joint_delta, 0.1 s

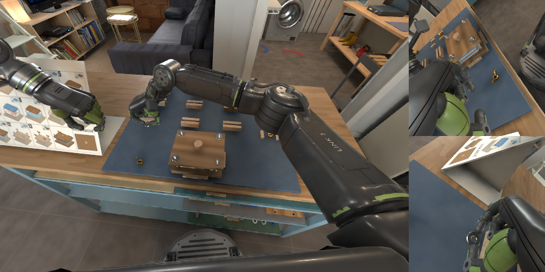R joints 83 -1 -83 64 91 -56 -18, 507 177 60, 1 3 -100, 19 98 3, 11, tips 17 25 107, 19 58 109, 6 45 66, -10 42 58, -22 41 53. L joints 89 68 -76 95 126 -90 -69, 409 292 145, -1 0 -100, 18 98 0, 17, tips 17 -24 107, 17 -69 108, 7 -43 74, -10 -40 66, -21 -40 59. Torso joints 319. Base. Head -4 51. Camera 99 -1 482, 63 -4 -78, -7 -100 0

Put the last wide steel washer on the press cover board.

R526585496640506489553496t500502499i501496498m500499501r500500502l501499502 L500500500500500500500501t500500500m500500500r500500500l501500499 B500500500
